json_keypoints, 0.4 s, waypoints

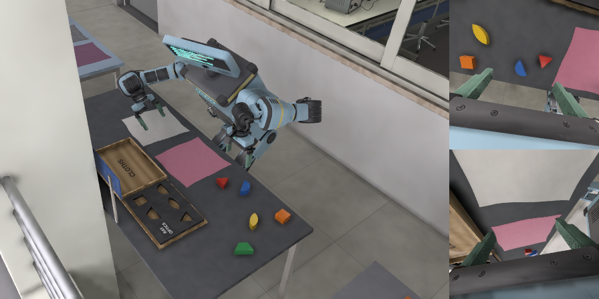R 434 -81 910, -25 49 -84, -96 -25 13, 110. L 364 458 1034, 0 0 -100, 0 -100 0, 110. Base. Camera 1268 1388 2153, -51 -57 -64, -78 62 6
{"right": {"points": [463.0, -139.4, 1010.6, 495.9, -64.6, 901.4, 371.3, -97.2, 918.9]}, "left": {"points": [364.5, 457.9, 1154.3, 364.3, 393.0, 1034.2, 364.3, 523.0, 1034.3]}, "base": [0.0, 0.0, 0.000]}

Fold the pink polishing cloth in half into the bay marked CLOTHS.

{"right": {"points": [400.0, 25.5, 1012.6, 454.2, 42.3, 888.5, 325.0, 32.5, 898.7]}, "left": {"points": [364.1, 458.0, 1154.6, 364.2, 392.9, 1034.6, 364.1, 522.9, 1034.5]}, "base": [-0.2, -0.2, 0.000]}
